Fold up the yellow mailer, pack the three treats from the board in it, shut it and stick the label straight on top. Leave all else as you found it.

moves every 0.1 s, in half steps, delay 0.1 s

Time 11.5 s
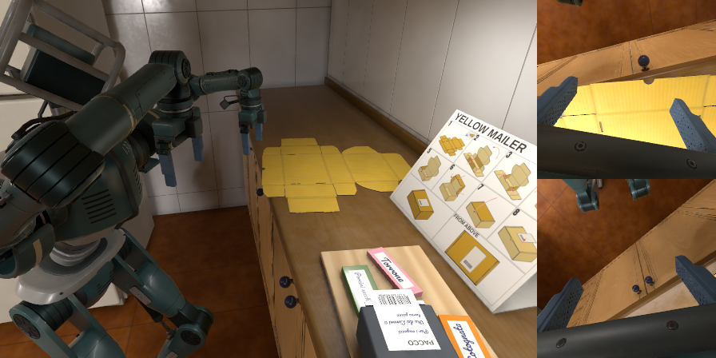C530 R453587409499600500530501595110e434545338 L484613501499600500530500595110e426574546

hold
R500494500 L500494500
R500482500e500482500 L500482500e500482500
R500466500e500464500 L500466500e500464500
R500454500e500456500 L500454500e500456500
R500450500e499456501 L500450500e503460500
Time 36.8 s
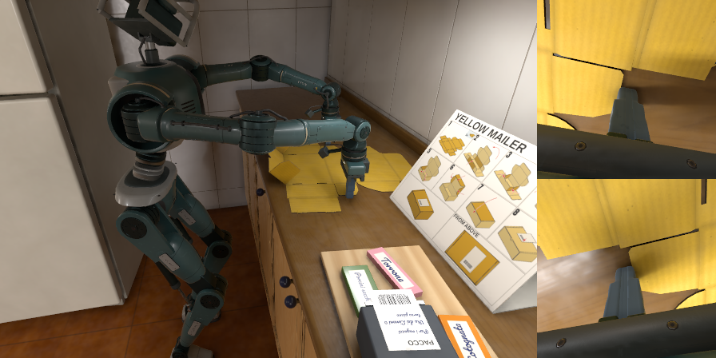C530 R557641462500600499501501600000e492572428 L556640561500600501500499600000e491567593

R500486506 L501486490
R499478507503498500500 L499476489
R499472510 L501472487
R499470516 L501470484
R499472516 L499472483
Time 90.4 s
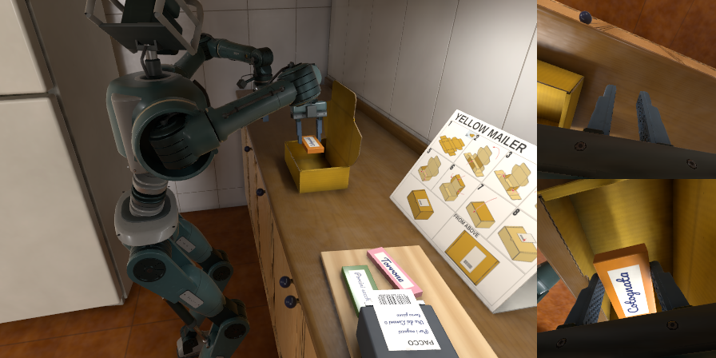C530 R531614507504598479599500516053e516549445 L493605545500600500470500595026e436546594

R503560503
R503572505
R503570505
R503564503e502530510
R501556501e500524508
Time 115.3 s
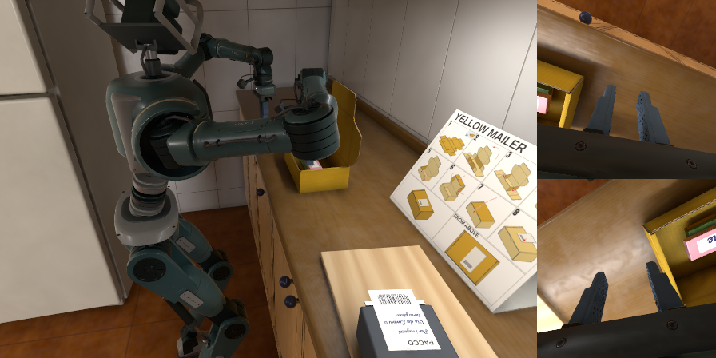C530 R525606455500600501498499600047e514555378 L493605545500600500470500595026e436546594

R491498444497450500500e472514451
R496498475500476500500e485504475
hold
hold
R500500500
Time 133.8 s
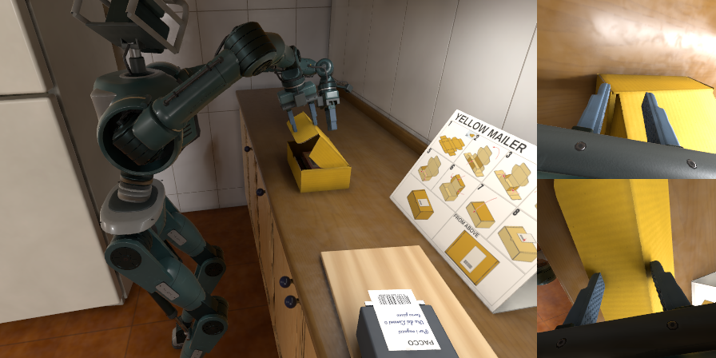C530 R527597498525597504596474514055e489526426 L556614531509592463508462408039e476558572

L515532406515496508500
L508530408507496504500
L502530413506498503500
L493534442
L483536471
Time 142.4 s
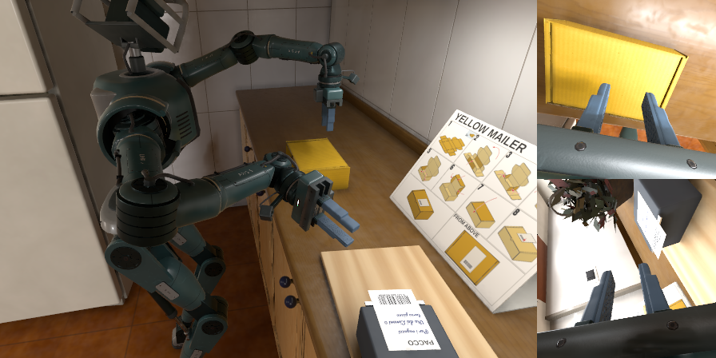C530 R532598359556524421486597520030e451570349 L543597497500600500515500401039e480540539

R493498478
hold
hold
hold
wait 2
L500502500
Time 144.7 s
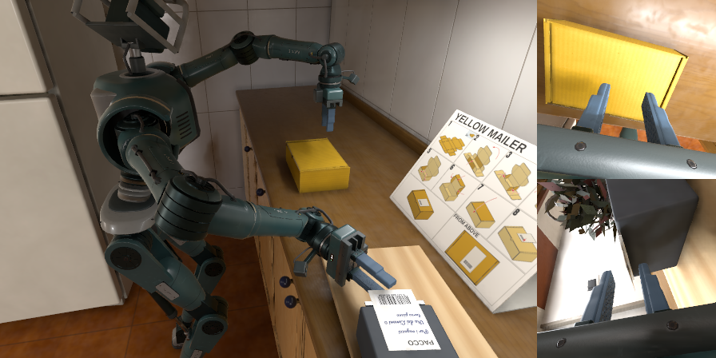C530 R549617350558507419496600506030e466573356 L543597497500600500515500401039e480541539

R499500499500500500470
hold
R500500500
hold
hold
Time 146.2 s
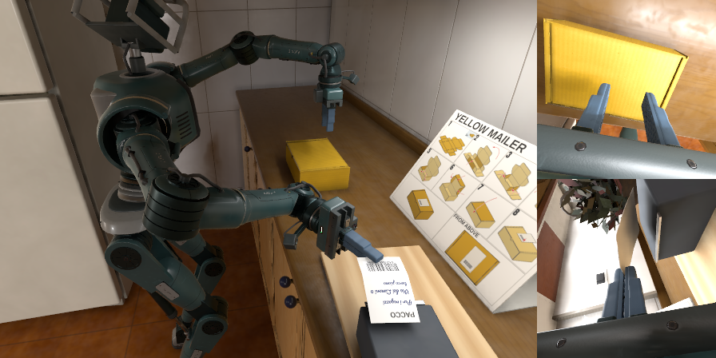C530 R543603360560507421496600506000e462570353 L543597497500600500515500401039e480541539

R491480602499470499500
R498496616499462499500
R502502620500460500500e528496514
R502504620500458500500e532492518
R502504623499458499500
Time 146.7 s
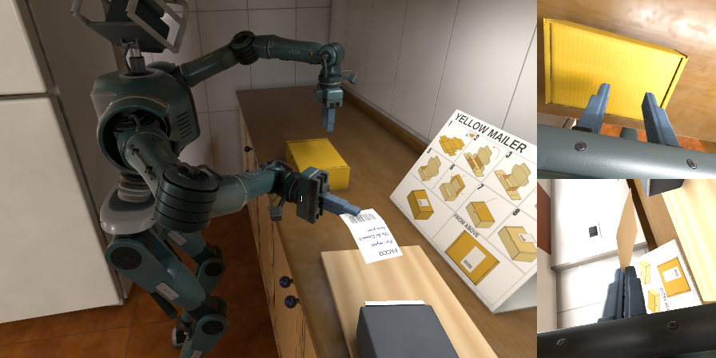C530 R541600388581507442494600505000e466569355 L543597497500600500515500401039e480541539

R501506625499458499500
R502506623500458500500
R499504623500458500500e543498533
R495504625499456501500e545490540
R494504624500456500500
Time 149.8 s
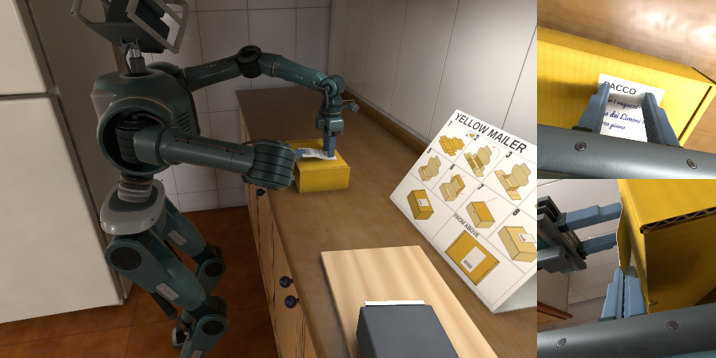C530 R525617496574507567495600496000e499576395 L546620499500600500516500401039e484552540

hold
hold
R500498500500500500510
R500496500499500499509
R500496500
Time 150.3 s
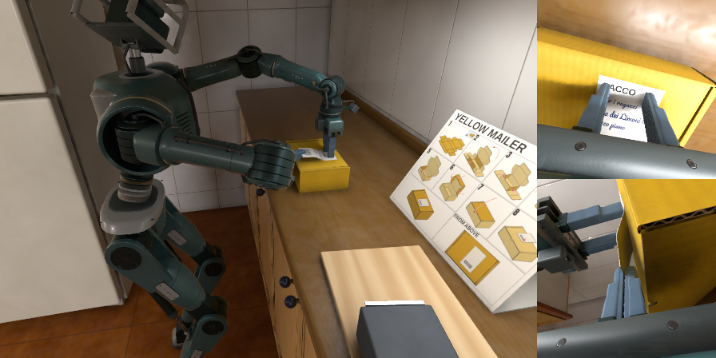C530 R525617496574507567495600496005e499576395 L546620499500600500516500401039e484552540

R499498499
R491500492
R483498482501498501503
R480496466
R490492451500498500512e470500441 L501504501
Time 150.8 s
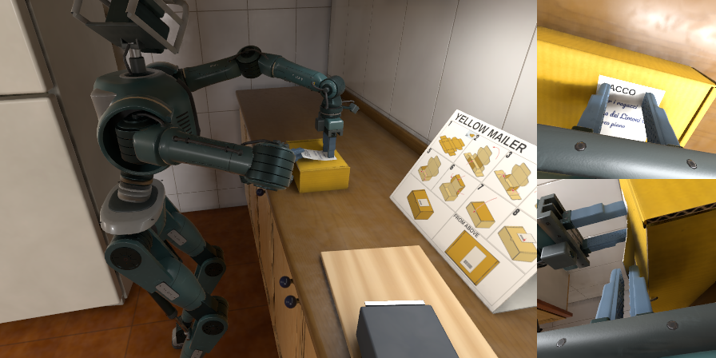C530 R522616493574507567495600496011e497576390 L546621499500600500516500401039e484552540

R508486437500496500500e450502412 L497494500
R526482426500494500510e435492401 L490484499
R534478420500494500500e430478407 L467480495
R535476419501494499511e428474419 L450490493
R534480420500492500500 L459510495
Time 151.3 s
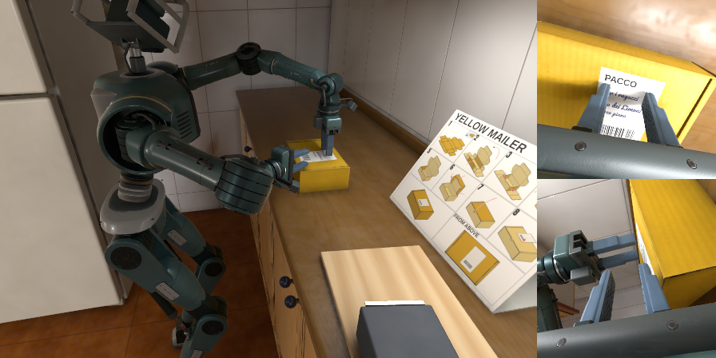C530 R526612476571507570495600495030e485574371 L543618498500600500516500401039e483549542

R533482425500492500500 L479522497
R520490454 L491520498
L497506500
R501500501 L494492500
L486480498
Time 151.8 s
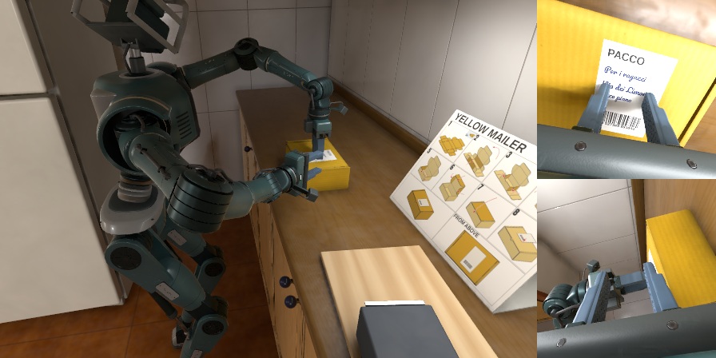C530 R533609461568507573495600495040e471572358 L537621497500600500515500401039e482547546

L464480495e486468512
L447492493
L457512494
L477524498
L493520499
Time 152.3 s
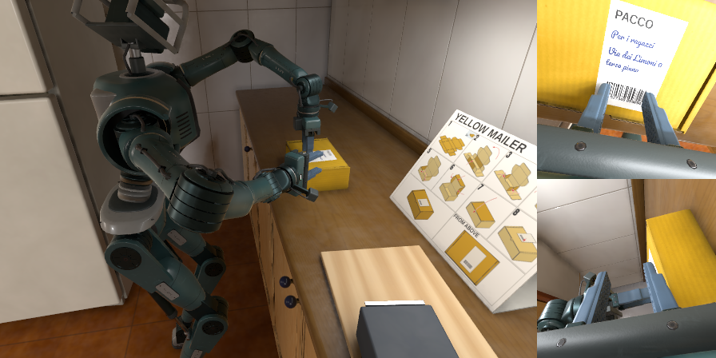C530 R533609462568507573495600495040e471572358 L527620496500600500516500401039e479541549

L499502499
L499470499
L499440501
L492428517
L482434535
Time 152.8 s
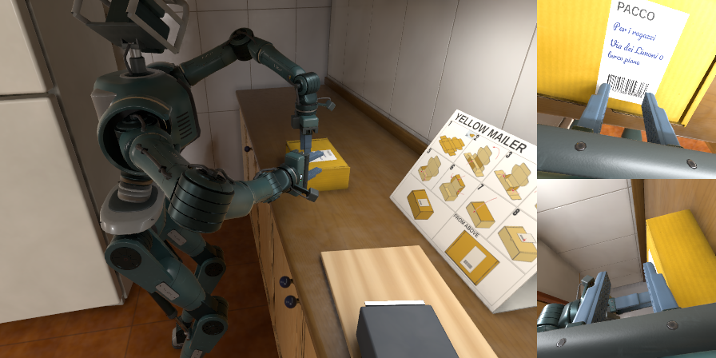C530 R533609462568507573495600495040e471572358 L526615496500600500516500401039e478538550

L472448555
L463462569
L459468576
L460470577
L460470577e447482568
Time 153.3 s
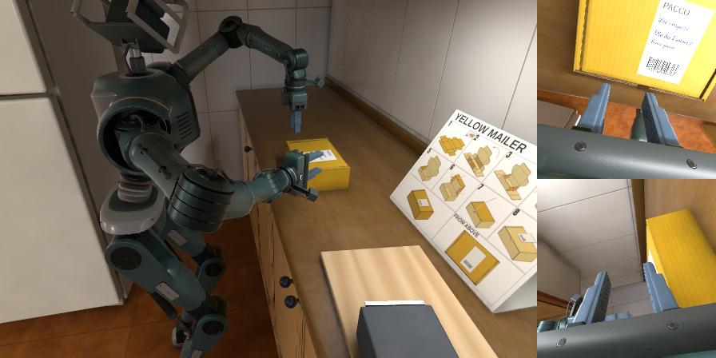C530 R533609462568507573495600495040e471572358 L517600513500600500516500401039e465529569

L459472576e445484564
L459470576e443492564
L463472571e446498557
L478484545
hold
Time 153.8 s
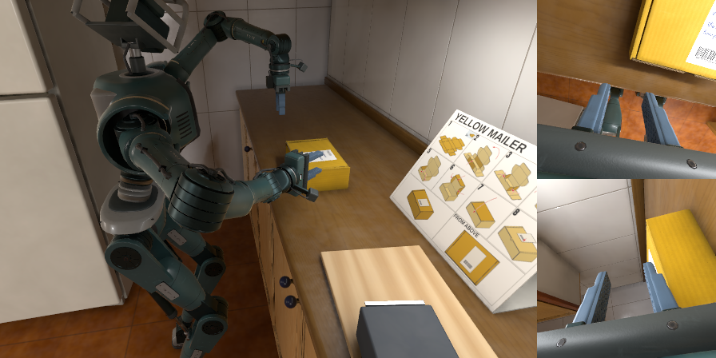C530 R533609462568507573495600495040e471572359 L507593531500600500516500401039e452527583

hold
L500500497
hold
hold
hold
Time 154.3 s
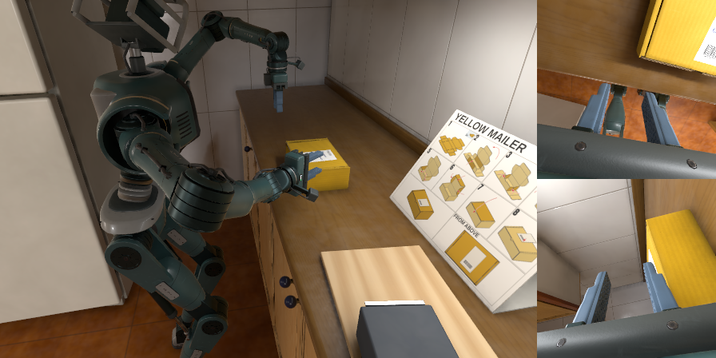C530 R533609462568507573495600495040e471572359 L506592533500600500516500401039e451527584

hold
hold
hold
hold
hold
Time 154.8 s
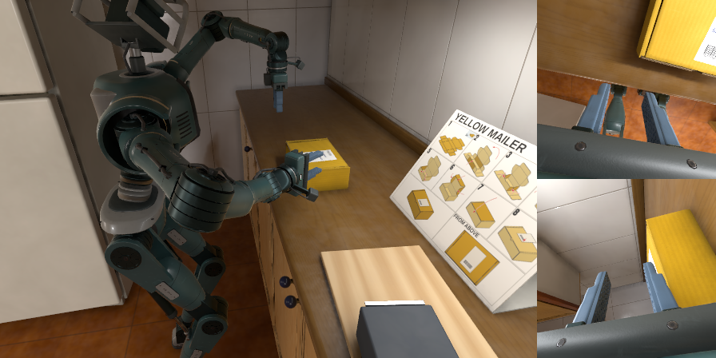C530 R533609462568507573495600495040e471572359 L506592533500600500516500401039e451527584

hold
hold
hold
hold
hold
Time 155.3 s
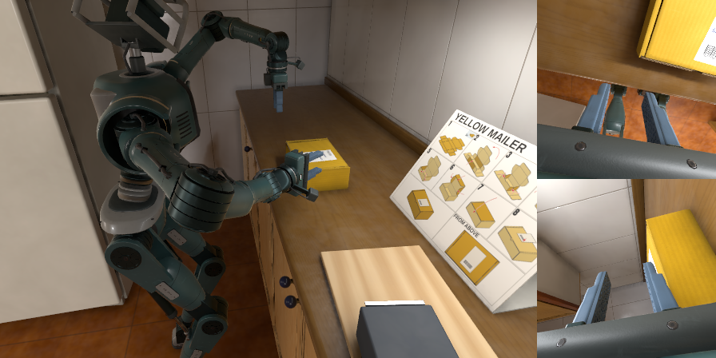C530 R533609462568507573495600495040e471572359 L506592533500600500516500401039e451527584

done
